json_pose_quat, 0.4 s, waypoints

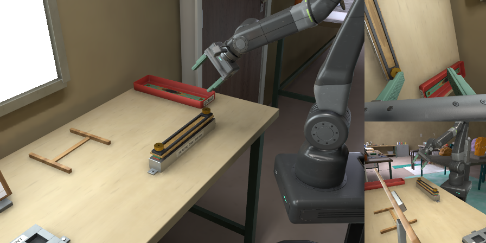R 406 -229 194, 61 -28 -74, 53 -55 64, 80. Base. Camera 458 975 705, 2 -87 -49, -100 0 -3
{"arm": {"position": [0.406, -0.229, 0.194], "rotation": [0.272, 0.850, 0.387, 0.233], "gripper": 0.080}, "base": [0.000, 0.000, 0.000]}

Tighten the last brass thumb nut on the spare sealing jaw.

{"arm": {"position": [0.407, -0.229, 0.192]}}
